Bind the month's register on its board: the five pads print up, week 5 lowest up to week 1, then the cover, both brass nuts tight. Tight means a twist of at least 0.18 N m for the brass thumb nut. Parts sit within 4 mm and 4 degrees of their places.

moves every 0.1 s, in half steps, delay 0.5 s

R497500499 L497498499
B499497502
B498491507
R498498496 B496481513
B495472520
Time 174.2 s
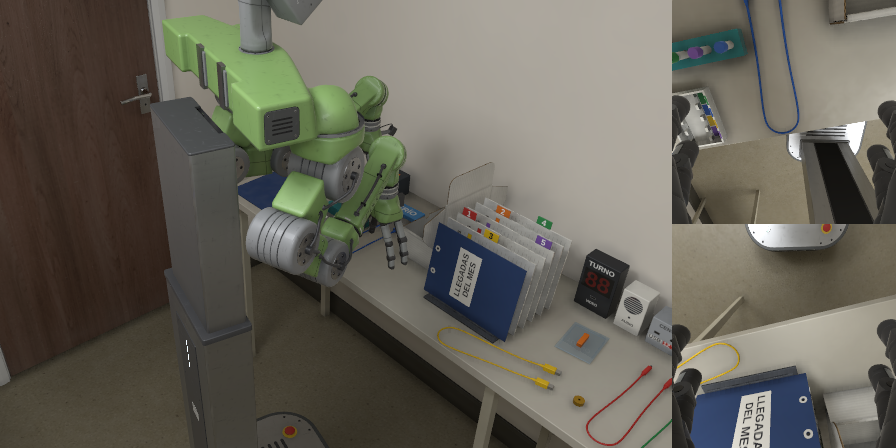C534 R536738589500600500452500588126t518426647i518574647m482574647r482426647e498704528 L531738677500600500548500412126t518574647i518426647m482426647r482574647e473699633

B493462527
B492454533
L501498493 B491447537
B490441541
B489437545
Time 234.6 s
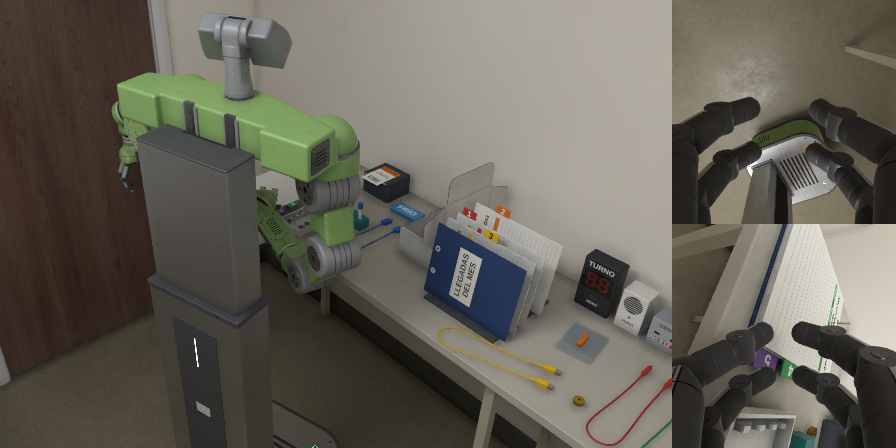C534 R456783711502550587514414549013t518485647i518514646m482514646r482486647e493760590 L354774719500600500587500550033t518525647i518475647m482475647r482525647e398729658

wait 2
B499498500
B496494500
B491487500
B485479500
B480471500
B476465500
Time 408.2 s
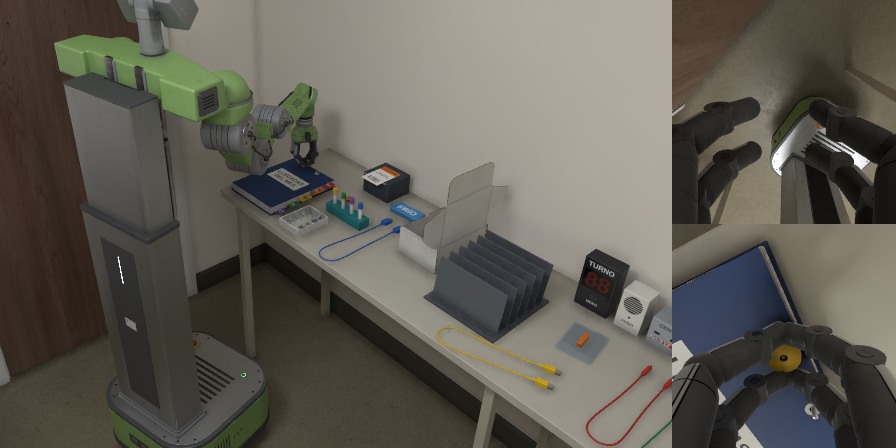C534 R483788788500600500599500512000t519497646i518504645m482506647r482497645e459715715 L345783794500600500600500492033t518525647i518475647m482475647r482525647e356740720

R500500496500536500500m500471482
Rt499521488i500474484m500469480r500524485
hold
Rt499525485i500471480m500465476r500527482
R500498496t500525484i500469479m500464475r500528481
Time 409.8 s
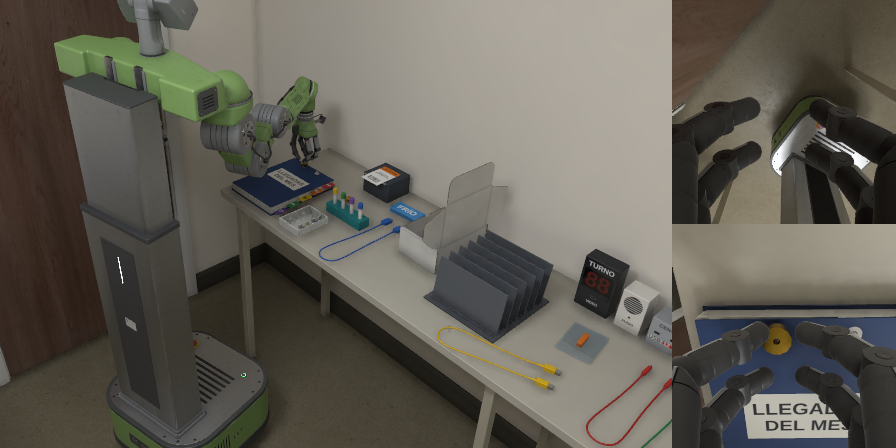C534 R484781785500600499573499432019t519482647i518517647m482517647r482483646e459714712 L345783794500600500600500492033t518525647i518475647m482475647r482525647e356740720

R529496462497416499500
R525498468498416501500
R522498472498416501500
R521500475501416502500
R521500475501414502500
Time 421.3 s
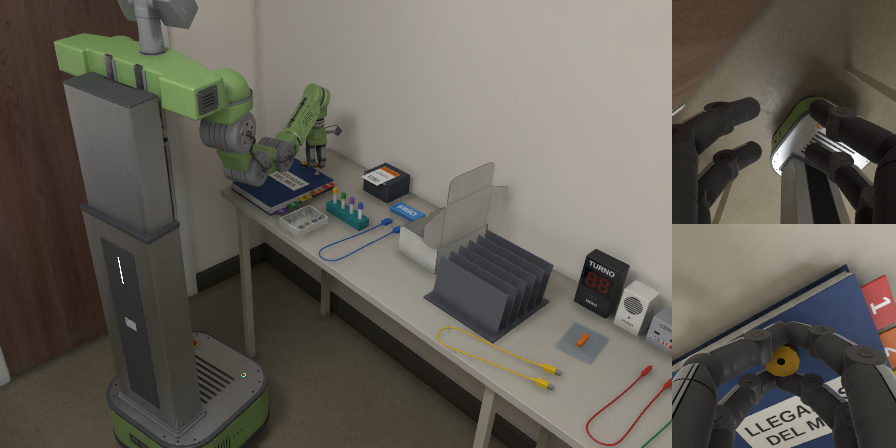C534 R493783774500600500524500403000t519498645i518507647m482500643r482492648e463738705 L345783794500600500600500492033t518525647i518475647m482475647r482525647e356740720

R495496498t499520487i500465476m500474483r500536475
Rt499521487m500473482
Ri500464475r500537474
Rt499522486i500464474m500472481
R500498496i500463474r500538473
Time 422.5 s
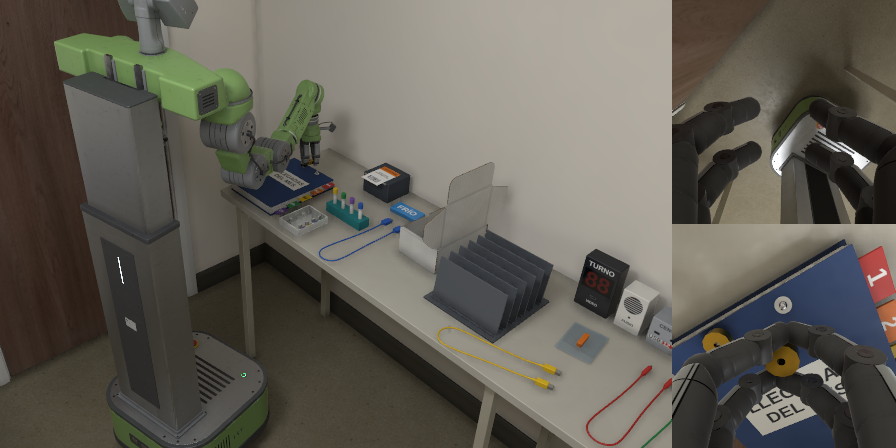C534 R488779773500600500524500403000t519498645i518507647m482500643r482492648e460737704 L345783794500600500600500492033t518525647i518475647m482475647r482525647e356740720

R520516500
R508516498
R502514499
R499514498
R499512498
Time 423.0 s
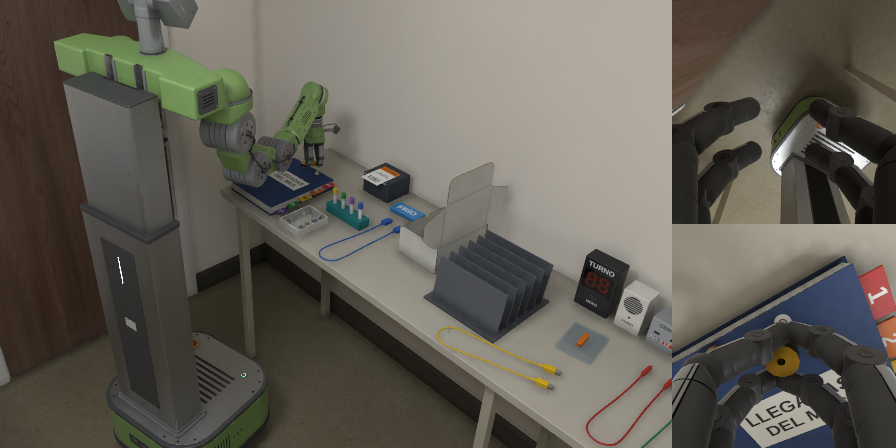C534 R492782774500600500524500403000t519498645i518507647m482500643r482492648e462737705 L345783794500600500600500492033t518525647i518475647m482475647r482525647e356740720

R498510496
R501504497
hold
R501498497
Rt499521487i500465475m500473482r500537475
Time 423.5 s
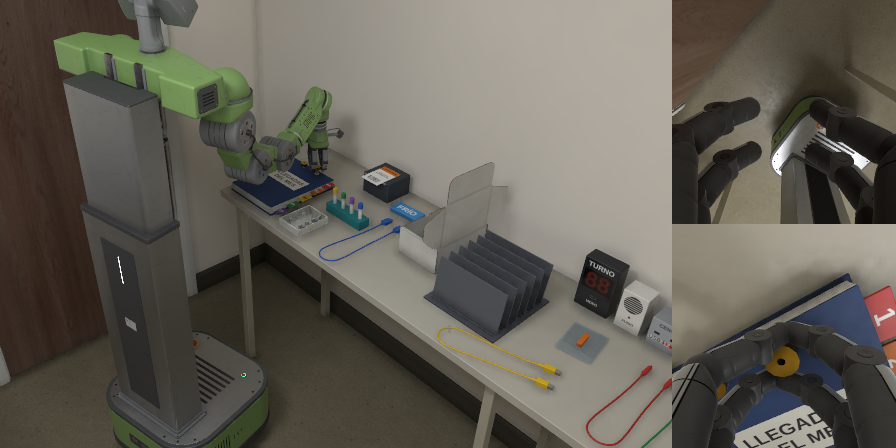C534 R494787775500600500524500403000t519498645i518507647m482500643r482492648e463738705 L345783794500600500600500492033t518525647i518475647m482475647r482525647e356740720

Rt499516491i500471482m500480488r500530481
hold
hold
hold
hold
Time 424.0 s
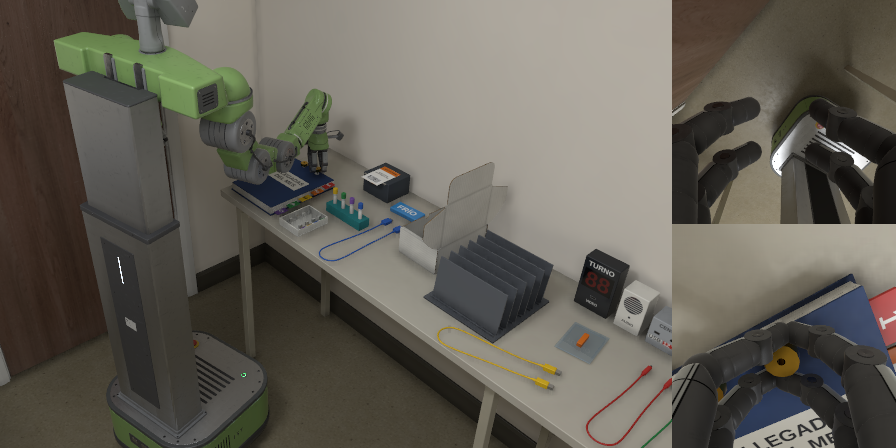C534 R494788775500600500524500403000t519498645i518507647m482500643r482492648e463738705 L345783794500600500600500492033t518525647i518475647m482475647r482525647e356740720

R500500496
hold
R500502496
R501502497r500529482
hold
Rt499517490i500470481m500478487r500531481
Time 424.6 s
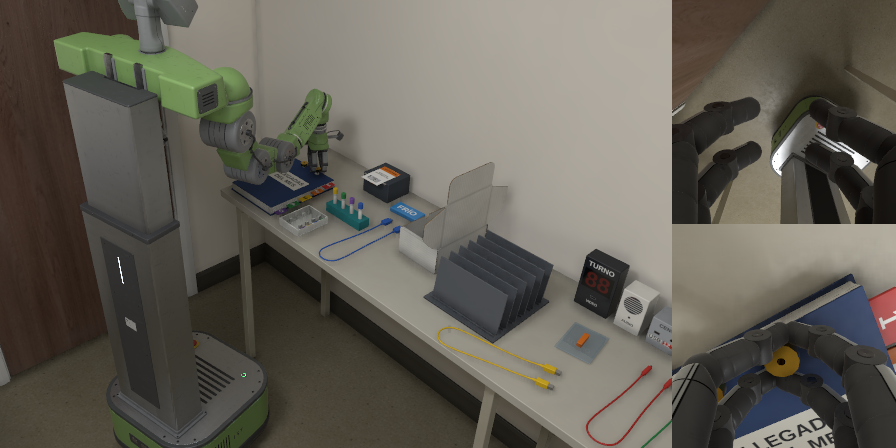C534 R494788775500600500524500403000t519498645i518507647m482500643r482492648e463738705 L345783794500600500600500492033t518525647i518475647m482475647r482525647e356740720

R501500497t499516491i500471482m500479488r500530482
Rt499517490i500470480m500478487r500531480
R501500497500502500500t499521487i500465475m500473482r500536475
R501500497500510500500t499523485i500462472m500470479r500539471
R501500497500524500500
R498500496500550500500
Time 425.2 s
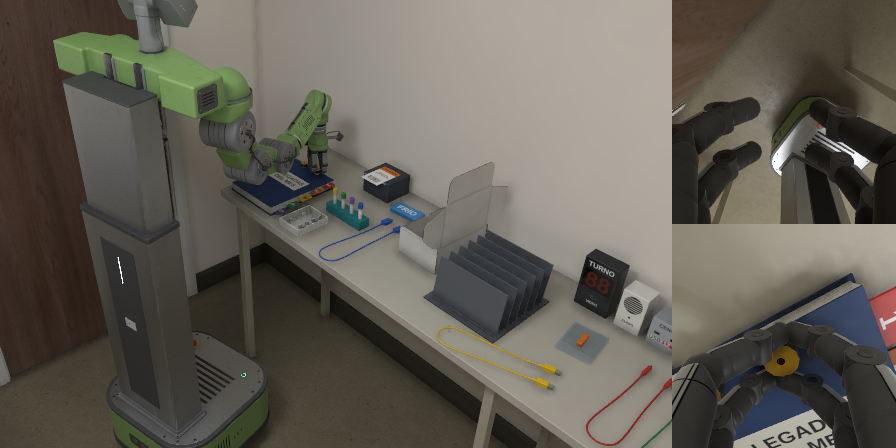C534 R494788774500600500524500403000t519498645i518507647m482500643r482492648e463739705 L345783794500600500600500492033t518525647i518475647m482475647r482525647e356740720

R498500496500574500500
R498500496500590500500
R498500496500598500500
R499500498499602498500
R499500498499602498500
R499500498500604500500
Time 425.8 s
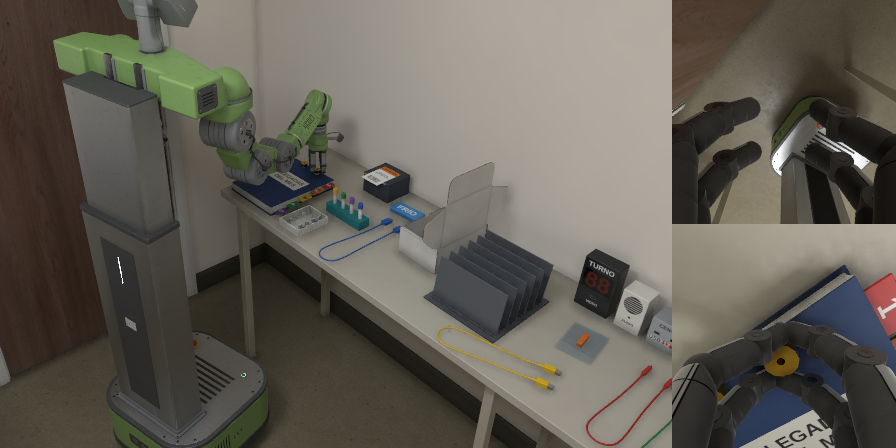C534 R494788774500600500506500400000t519498645i518507647m482500643r482492647e463738705 L345783794500600500600500492033t518525647i518475647m482475647r482525647e356740720

R499500498500604500500
R499500498500604500500
R499500498500602500500
R501500497500602500500
R501500497500602500500e501490502
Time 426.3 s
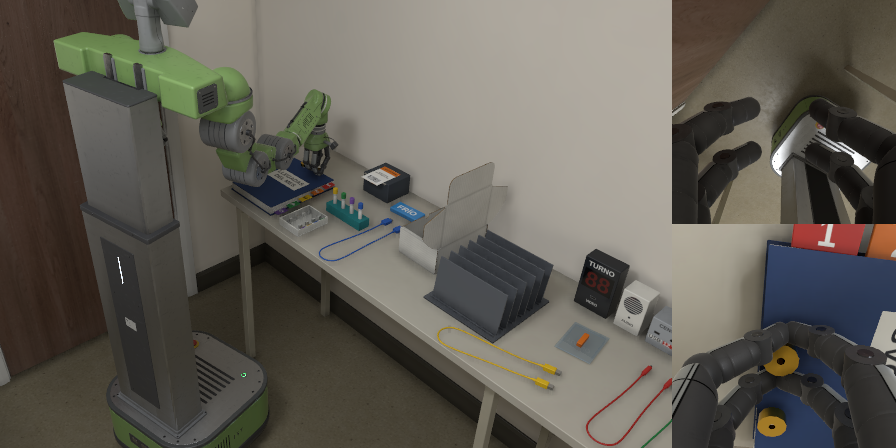C534 R494788775500600500423500436000t519498645i518507647m482500643r482492647e463734704 L345783794500600500600500492033t518525647i518475647m482475647r482525647e356740720

R501500497500604500500
R499500498500604500500r500537473
R499500498500604500500
R499500498500602500500
R501500497500602500500r500538472
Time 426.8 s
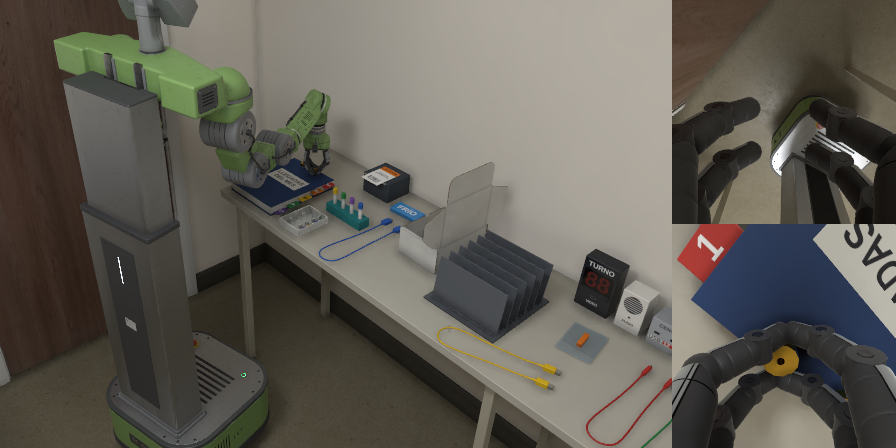C534 R494789775500600500402500521000t519498645i518507647m482500643r482494647e463731704 L345783794500600500600500492033t518525647i518475647m482475647r482525647e356740720

R501500497501602502500
R501500497503604501500e502492499
R501500497502604499500e500504500
R501500497500602500500
R501500497500602500500
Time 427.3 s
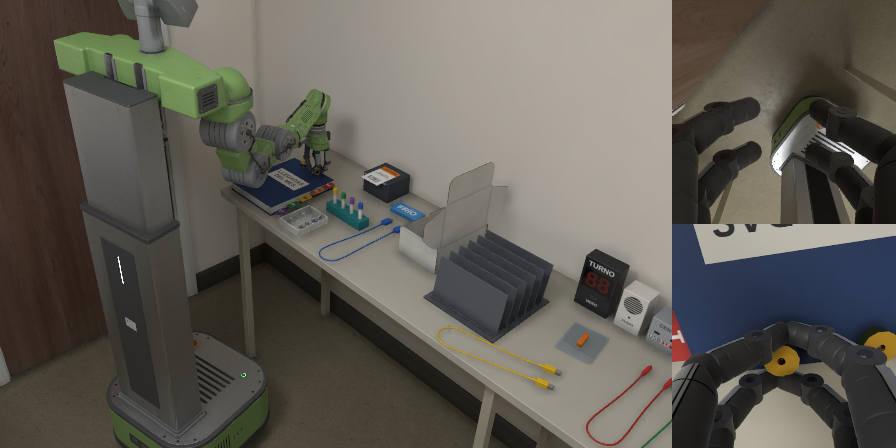C534 R494789775500600500457500590000t519498645i518507647m482500643r482493647e463726705 L345783794500600500600500492033t518525647i518475647m482475647r482525647e356740720

R501500497500604500500
R500500496500604500500
R500500496500604500500
R500500496500602500500
R500500496502602499500
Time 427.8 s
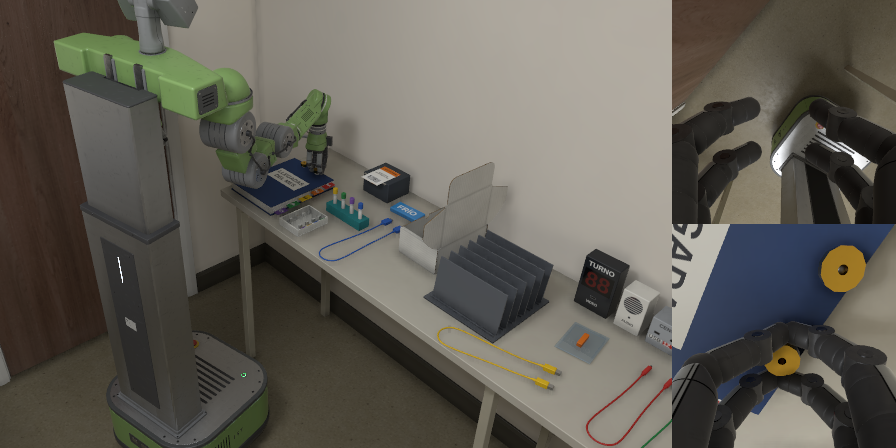C534 R494789775500600500545500589000t519498645i518507647m482500643r482493647e463724705 L345783794500600500600500492033t518525647i518475647m482475647r482525647e356740720

R500500496502602499500
R500500496503604501500
R500500496501604502500
R500500496500604500500
R498500496500600500500
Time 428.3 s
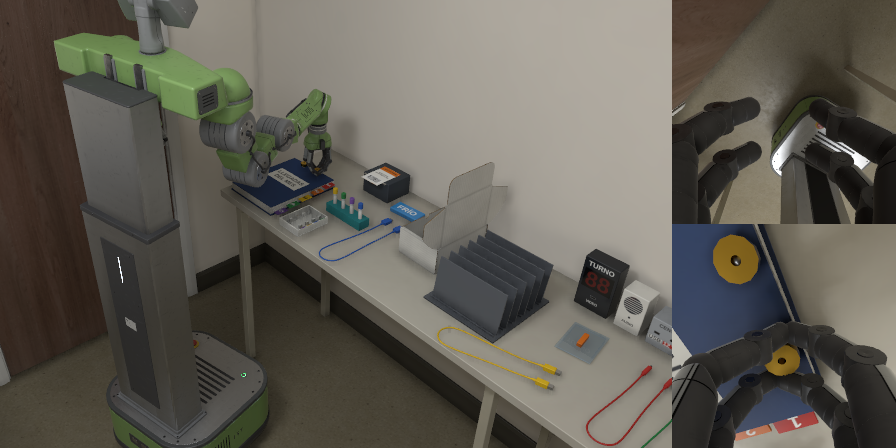C534 R495789775500600499596500528000t519498645i518507647m482500643r482493647e463720705 L345783794500600500600500492033t518525647i518475647m482475647r482525647e356740720

R498500496500584500500
R500500496500562500500
R500500496500536500500
hold
hold
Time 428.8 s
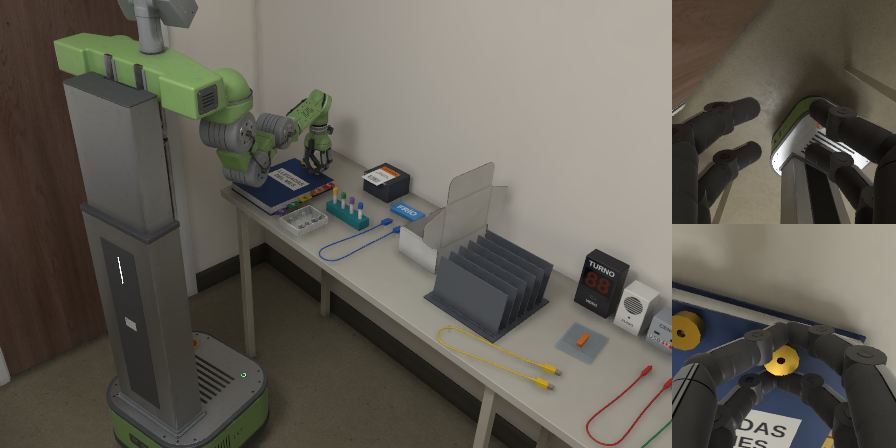C534 R495789775500600500581500442000t519498645i518507647m482500643r482493647e463718704 L345783794500600500600500492033t518525647i518475647m482475647r482525647e356740720

hold
R499498498500494500500t499520487i500466476m500474482r500535475e500508500
R499496498500484500500t500508495i500481488m500489493r500520488
R500496500502460499500t500493500i500501497m500508502r500500497
R500494500502436499500t499487502i500508500m500515504r500492500
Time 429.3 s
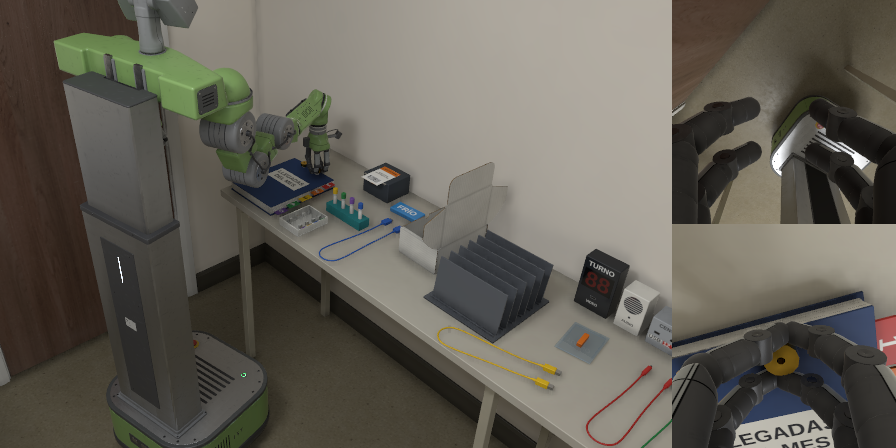C534 R494789774500600500545500411000t519498645i518507647m482500643r482493647e463718704 L345783794500600500600500492033t518525647i518475647m482475647r482525647e356740720

R499492498500412500500i500510501
R499492498500396500500t499492502m500510503r500494501
R499496498500386500500t500497501
R499500498500384500500m500502500
R499498498500382500500
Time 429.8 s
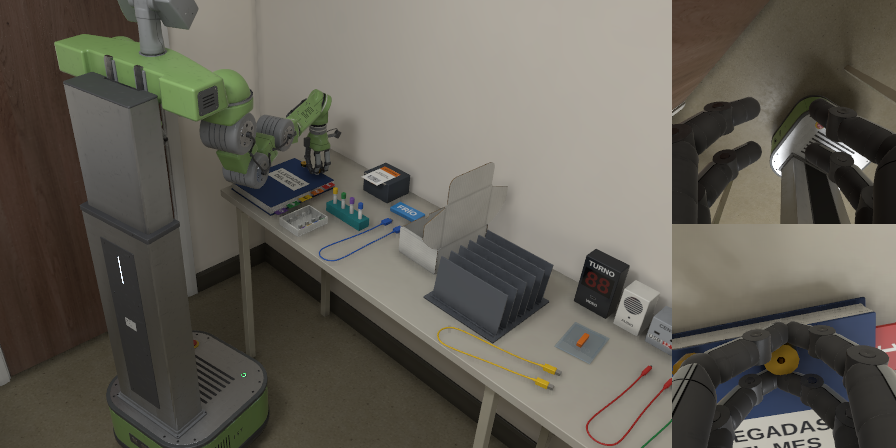C534 R494788775500600500562500421000t519495644i518506645m482503643r482491646e463720704 L345783794500600500600500492033t518525647i518475647m482475647r482525647e356740720

R499498498500384500500
R501498497500384500500
R501500497500384500500
R501498497501382502500
R499498498501382502500
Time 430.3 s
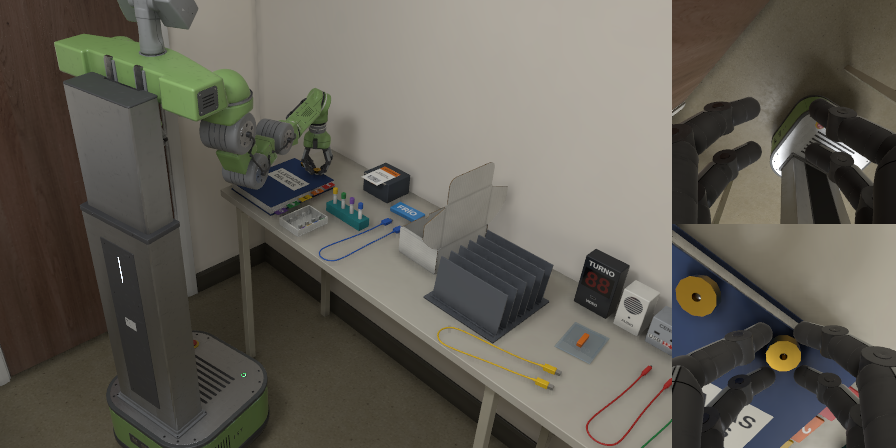C534 R494787775500600500600500494015t518484647i518515646m482515647r482485647e463723704 L345783794500600500600500492033t518525647i518475647m482475647r482525647e356740720

R501498497500384500500
R501500497500384500500
R499498498500384500500
R499498498500384500500
R498500496500384500500
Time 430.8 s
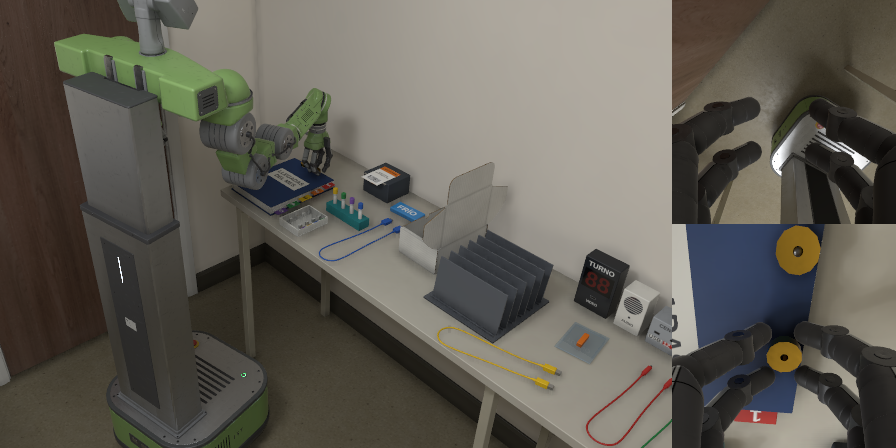C534 R494788775500600500557500582015t518484647i518515646m482515647r482485647e463727704 L345783794500600500600500492033t518525647i518475647m482475647r482525647e356740720

R501498497500384500500
R501498497500382500500
R501498497500382500500
R498500496500384500500
R499498498500384500500
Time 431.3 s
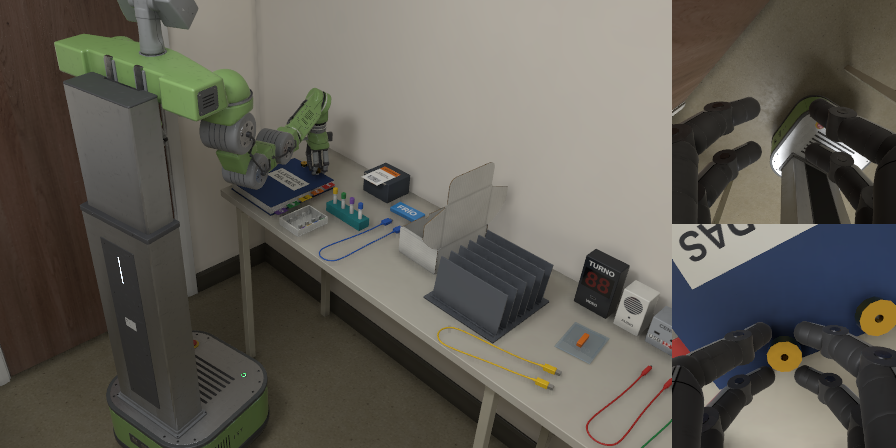C534 R494787775500600500449500586015t518484647i518515646m482515647r482485647e463732704 L345783794500600500600500492033t518525647i518475647m482475647r482525647e356740720

R499498498500382500500
R501498497500382500500
R501500497500384500500
R501500497500384500500
R499498498500384500500
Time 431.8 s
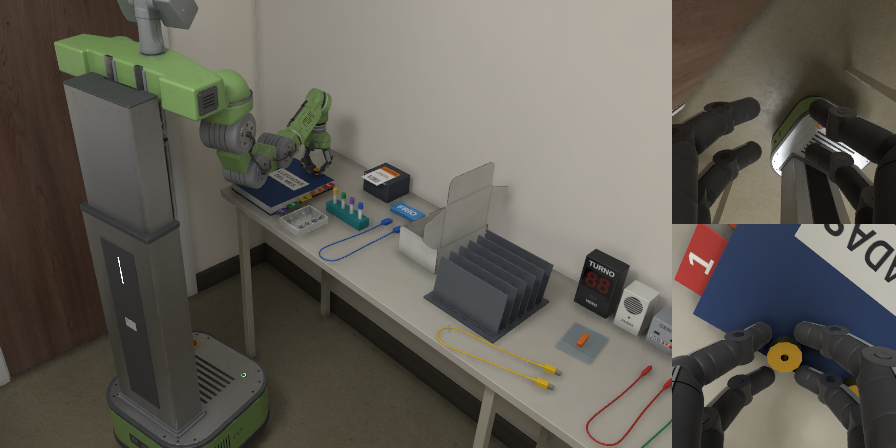C534 R494788775500600500400500501015t518484647i518515646m482515647r482485647e463735705 L345783794500600500600500492033t518525647i518475647m482475647r482525647e356740720

R499498498501384502500
R498498496500388500500
R500500496500396500500
R499498498502414499500
R501498497503436501500
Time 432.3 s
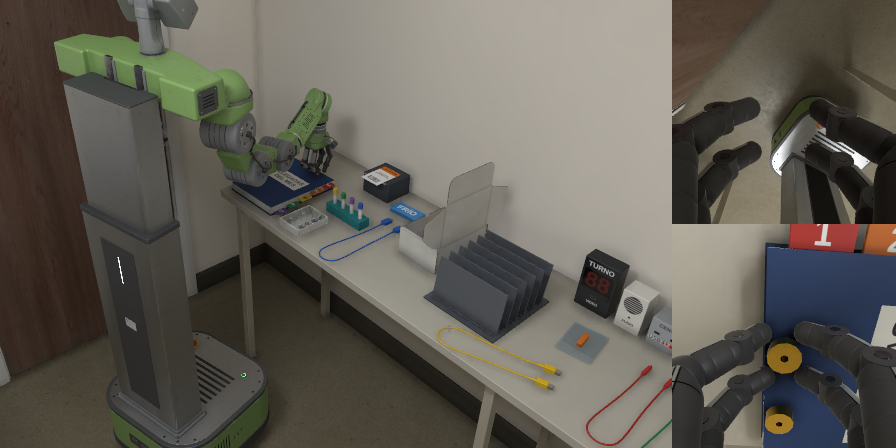C534 R494788775500600500440500420015t518484647i518515646m482515647r482485647e463738705 L345783794500600500600500492033t518525647i518475647m482475647r482525647e356740720

R501498497500466500500
R501498497500488500500
R499498498
hold
Rt500504500i500498500m500497500r500503500
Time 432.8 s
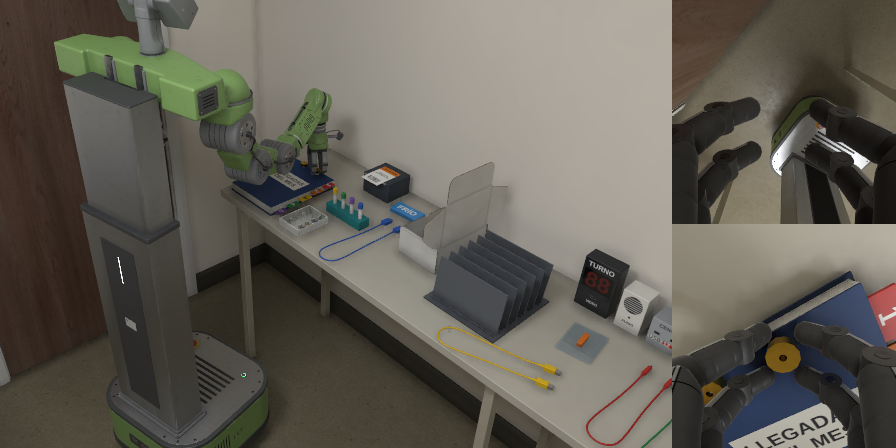C534 R494788775500600500528500404015t518484647i518515646m482515647r482485647e463740706 L345783794500600500600500492033t518525647i518475647m482475647r482525647e356740720

Rt500506500i500495500m500495500r500505500
Rt500506500r500506500
Rt500506500i500495500m500495500r500506500
Rt500506500i500495500m500495500r500506500
Rt500505500i500495500m500495500r500506500
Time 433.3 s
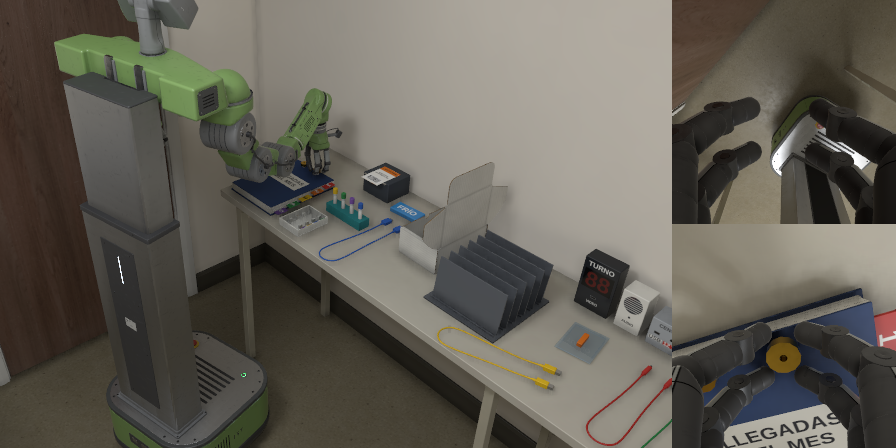C534 R494787775500600500542500409015t518484647i518515646m482515647r482485647e464742706 L345783794500600500600500492033t518525647i518475647m482475647r482525647e356740720

R501498497500502500500i500495500m500495500
R501498497500512500500t500507497i500492497m500492497r500509496
R500498496500530500500t500515492i500480489m500479489r500521488e501502502
R498500496500556500500t500514493i500481490m500481490r500520489
R499500498500582500500t500519489i500474484m500474484r500527483
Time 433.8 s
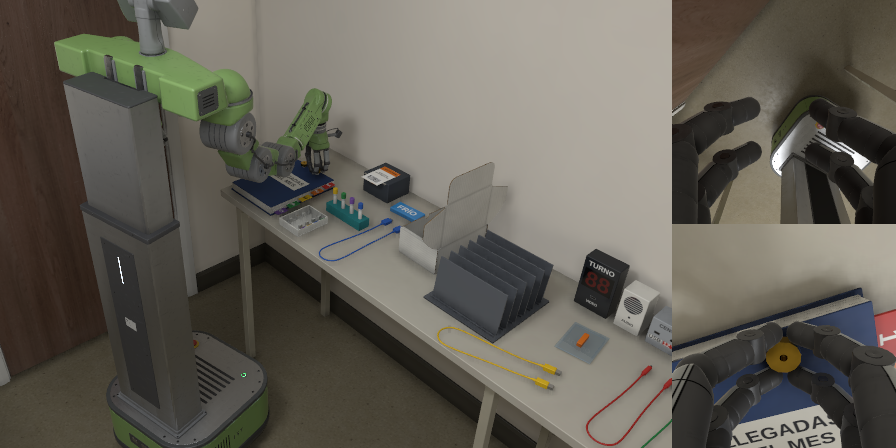C534 R494787775500600500542500409000t518494647i518509647m482509647r482493647e464742706 L345783794500600500600500492033t518525647i518475647m482475647r482525647e356740720

R501498497500602500500t500520488i500473483m500474484r500526483
R501498497500614500500t500521487i500471482m500472482r500528482
R501498497500622500500t500524485i500468479m500469479r500531479
R500498496500624500500t500526484i500465476m500466476r500534476
R500498496500624500500t500527482i500464474m500465474r500535474
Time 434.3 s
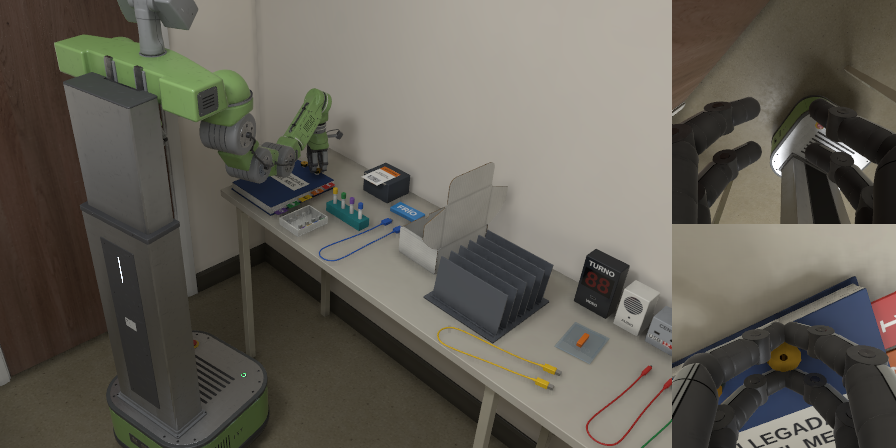C534 R494788775500600500515500401000t519495647i518506646m482504646r482497646e464742706 L345783794500600500600500492033t518525647i518475647m482475647r482525647e356740720

R500498496500622500500
R501498497500622500500
R500498496500622500500
R500498496500622500500t499526483
R501498497500622500500
